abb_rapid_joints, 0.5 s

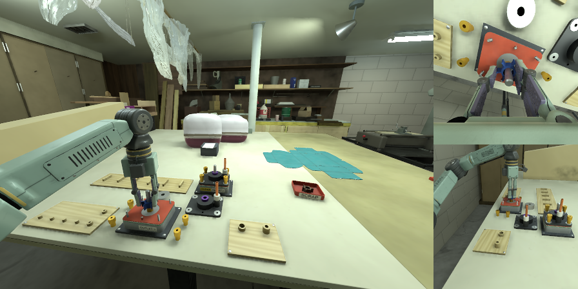R joints -55 117 68 90 61 109 -35, 689 25 83, 0 0 -100, -17 -99 0, 35. Torso joints 600. Base. Camera 242 -35 377, 89 -36 -28, -37 -93 0
MoveAbsJ [-55.4,117.1,68.3,90.3,61.1,108.9,-35.3], vmax, fine, tool0;
g_MoveTo 34.7;
Set_torso [599.9];
Set_base [0.0,0.0,0.0];

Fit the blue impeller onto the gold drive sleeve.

MoveAbsJ [-55.5,116.3,69.0,91.1,61.4,108.3,-35.5], vmax, fine, tool0;
g_MoveTo 25.2;
Set_torso [598.9];
Set_base [-0.1,-0.1,0.0];
